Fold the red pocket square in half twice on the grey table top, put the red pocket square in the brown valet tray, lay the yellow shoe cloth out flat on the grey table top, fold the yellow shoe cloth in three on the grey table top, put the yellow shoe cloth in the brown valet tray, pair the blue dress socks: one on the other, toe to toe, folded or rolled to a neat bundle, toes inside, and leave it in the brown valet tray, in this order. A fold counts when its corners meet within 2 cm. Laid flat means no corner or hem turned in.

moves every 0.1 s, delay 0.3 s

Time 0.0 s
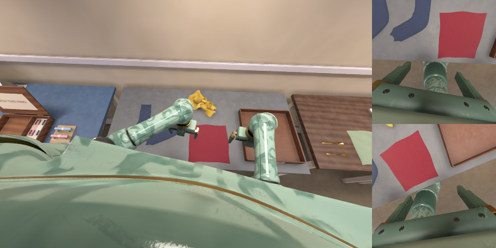C563 R568665308500600500597500478110e558607236 L496661318499600500597501477110e436603279 E514563

hold
B499498500
B496492501
B492485502
B488479503
B485473504
B483468505
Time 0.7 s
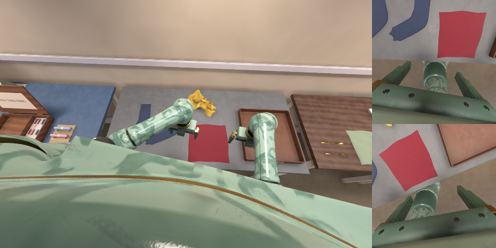C563 R569665308500600500597500478110e559607236 L496661318499600500597500477110e437603279 E514563

B481466505
B481466505
B482467505
B484470504
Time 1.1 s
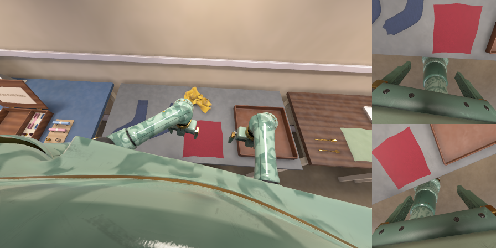C563 R568665308500600500597500478110e557607237 L496661318499600500597501477110e435603281 E514563

B486475503
L499500501 B490481503
B494488502
hold
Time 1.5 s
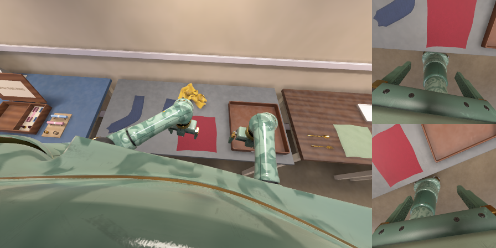C563 R568665308500600501597500478110e557607238 L496661318499600500597501477110e435603280 E514563

hold
hold
E489491
E468475
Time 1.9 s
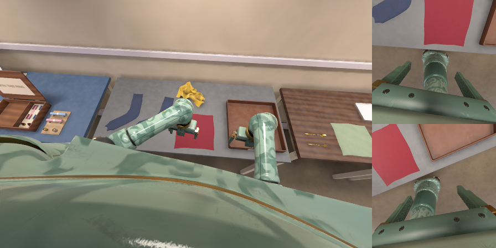C563 R568665308500600501597500478110e558607236 L496661318499600500597501477110e436603279 E514563

E448459
E445456
E461468
hold
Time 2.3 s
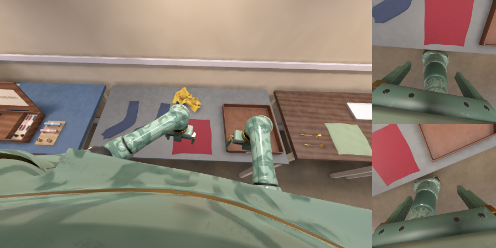C559 R563666312500600500599500485110e558608239 L490662317499600500599501484110e433604273 E510560

hold
hold
hold
hold
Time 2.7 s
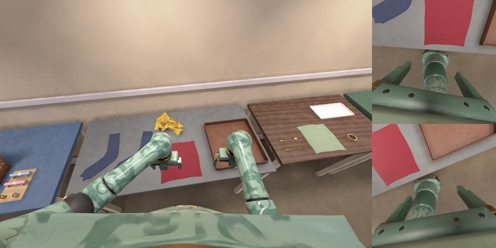C552 R549668318500600500600500501110e557611246 L476664311499600500600501500110e428606259 E500552

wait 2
R500499500e498503500 L500499499e500503500
Re497508499 Le500508500
Re496510499 Le500510500
R500500499e496509499 L500500500e500509501
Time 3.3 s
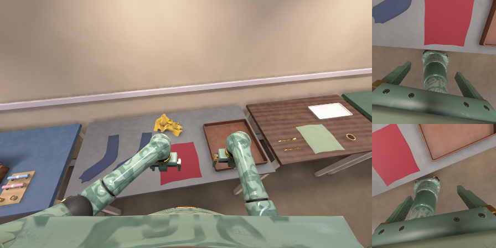C552 R549668318500600500600500501110e556611246 L476664311499600500600501501110e427606259 E500552

hold
hold
hold
hold
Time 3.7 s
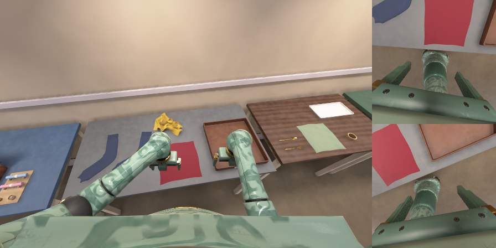C552 R549665318500600500600500501110e555611246 L476661311499600500600501500110e427606259 E500552

R500500500
R499498501500499500492 L499498501500501500492
R491484510500488500500 L495485510500510500500
R481468521500475500493e495495524 L491470521500521500493
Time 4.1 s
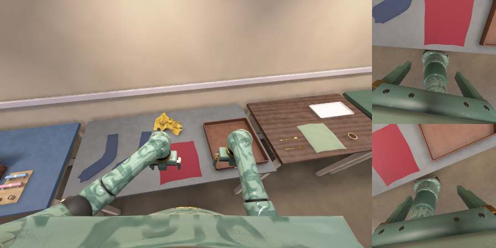C552 R549664318500600500600500501110e555611246 L476660311499600500600501501110e427606259 E500552

R476460528500469500500e493492532 L488463527500527500500
R476459529500468500492e489489534 L488462529500528500492
R476459528500468500500e486485535 L488462528500528500500
R476459526500468500492e492483537 L488461527500528500492
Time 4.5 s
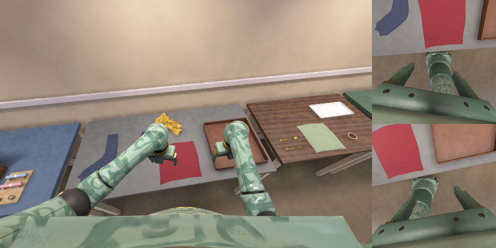C552 R544655324500600501597500525095e553610251 L473652317499600500598501480095e425604263 E500552

R476458526500468500500e492481537 L488461526500527500500
R477459527500468500493e487478536 L488462527500527500493
R476459528500469500500e483474535 L489462527500528500500
R475459527500469500492e483471534 L488461527500528500492e490467530
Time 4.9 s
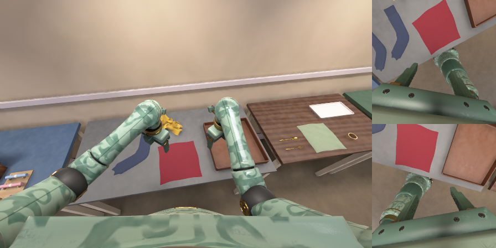C552 R533638336500600500574500567079e549604266 L468635329500600500581500442079e422597275 E500552

R476458527500468500500 L488461527500527501500e486461530
R476458526500468500492 L488461527500527501492e491462527
R476458526500468500500 L488461527500527500500e495464523
R477460525500470501500e507458535 L489463526500526500500e496466520
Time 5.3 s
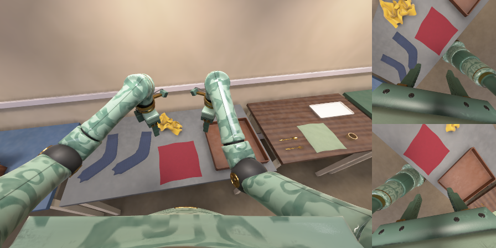C552 R523620347500600500535500594064e543593280 L463619340500600500551500414064e418586286 E500552

R486474517501481501500e511471524 L493476516500517500500e498478512
R497490506e506489509 L498491506e499492504
R500498499501499501500 L500498499
L500499498501500500500
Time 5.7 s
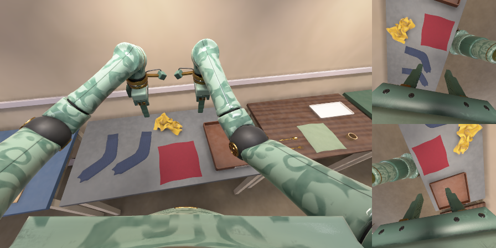C552 R513603358501600499490501600056e540576295 L458603352500600500515500401056e416570297 E500552

hold
R500500500
hold
R500501500 L501501499
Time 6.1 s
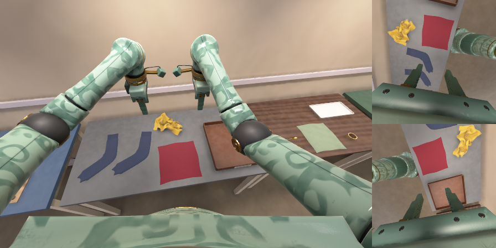C552 R513602359500600500488500599056e542573298 L458602352500600500512500401056e415567298 E500552

R500504499e499503501 L501504499e497499501
R500507499e499508501 L500508499e494500502
R500511499e499512501 L499511500e494503502
R500514500e499514501 L500513500e495507502
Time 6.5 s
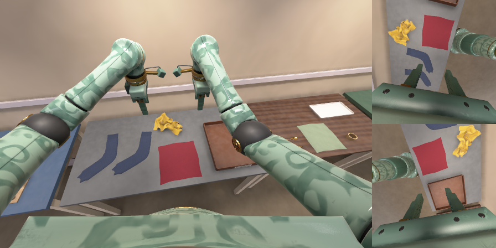C552 R513603359500600500488500599056e542573297 L458603352500600500512500401056e415568297 E500552

R500517500e499517500 L500516500e496510502
R501520500e500519500 L500520499e496513501
R500522499e501520500 L500522499e497515501
R500523499e501520500 L500522499e498517501
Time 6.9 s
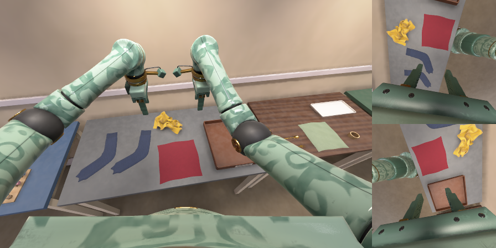C552 R513603359500600500488500599056e542573297 L458603352500600500512500401056e413564298 E500552

R500521499e500520500 L500521499e498516501
R501519500e500519501 L500520500e498515501
R500519500e500519501 L500518500e498516501
R500519499e499519501 L500518499e498517501
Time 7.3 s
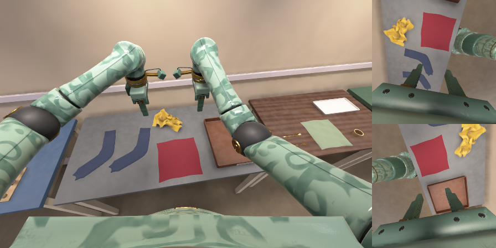C552 R513605359500600500488500599056e542573297 L458604352500600500512500401056e412562298 E500552

R500518499e499519500 L500518499e498516501
R500517499e499518501 L500517499e499515501
R500517500e499518501 L500517499e499515501
R500518500e499519501 L500518500e499516502
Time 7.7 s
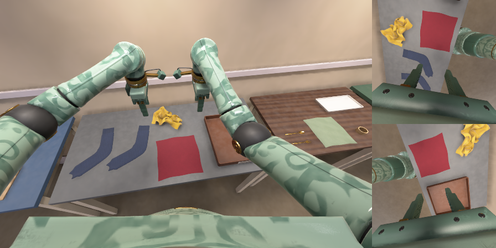C552 R513605359500600500488500599056e542573297 L458604352500600500512500401056e411561299 E500552

R500520499e499521501 L500520500e499517502
R500520499e499521500 L500520500e499518501
R500519499e499520500 L500519499e499517501
R500517499e498518501 L500517499e499516502
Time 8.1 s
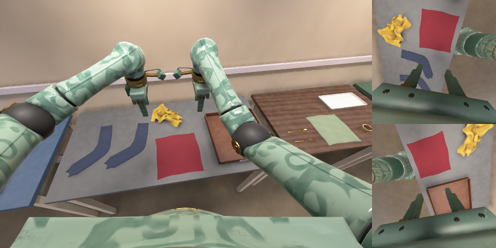C552 R513604358500600500488500599056e542573297 L458604352500600500512500401056e410559299 E500552

R500518500e499519501 L500517499e499516502
R500519500e499520501 L500519499e499517502
R501520500e500520501 L500520500e499518502
R500518499e500519502 L500517500e499517502
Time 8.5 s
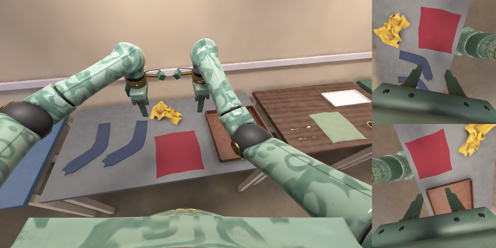C552 R513605358500600500488500599056e541574296 L458604351500600501512501401056e409559299 E500552

R500518499e501519502 L500518499e499516502
R500517499e502519502 L500517499499500500500e499516502
R500517500e504518504 L500518499e499517502
R500518501e507518505 L501519500e498518502
